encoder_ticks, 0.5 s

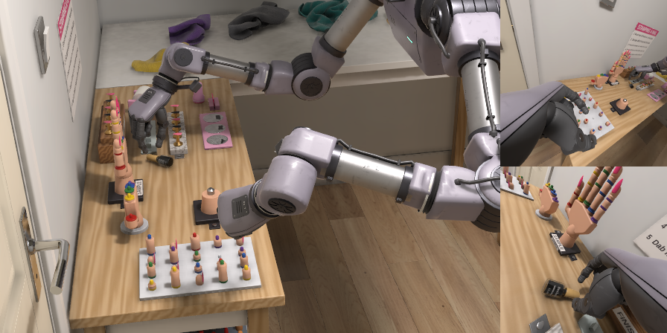R joints 27 10 82 32 -75 -34, 618 -274 45, 5 4 -100, 83 55 6, 16, tips 15 25 125, 22 68 126, 5 43 74, -11 40 66, -27 38 60. L joints 3 58 114 95 -68 23, 441 311 182, -29 -67 -69, -96 25 16, 23, tips 15 -20 125, 23 -73 125, 5 -43 74, -11 -40 66, -27 -38 59. Torso joints 489. Base. Camera 565 1565 949, -9 -88 -47, -99 13 -5
2358,2159,2978,2414,1190,1664,16,15,25,125,22,68,126,5,43,74,-11,40,66,-27,38,60,2080,2707,3343,3129,1278,2311,23,15,-20,125,23,-73,125,5,-43,74,-11,-40,66,-27,-38,59,489,0,0,2048

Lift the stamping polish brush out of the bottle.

2352,2153,2946,2414,1224,1645,16,15,25,125,22,68,126,5,43,75,-11,40,66,-27,37,59,2079,2707,3343,3129,1278,2311,24,14,-20,124,23,-74,125,5,-43,74,-11,-40,66,-27,-38,59,489,0,0,2048
